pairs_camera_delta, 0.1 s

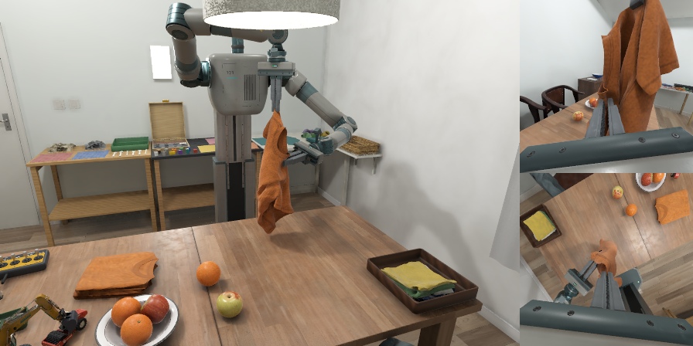R 60 -243 1198, 0 95 31, -95 -10 28, 2. L 93 -43 1245, -75 28 -60, -65 -47 59, 8. Base. Camera 712, 0 -95 -32

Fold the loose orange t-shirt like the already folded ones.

R: position x=+0 y=+1 z=-1 rotation rx=+0.0 ry=+0.1 rz=+0.0 grip=-2 | L: position x=-5 y=-4 z=+3 rotation rx=+0.0 ry=-1.9 rz=-0.6 grip=-5 | base forward=+0 left=+0 turn_left=+0.0
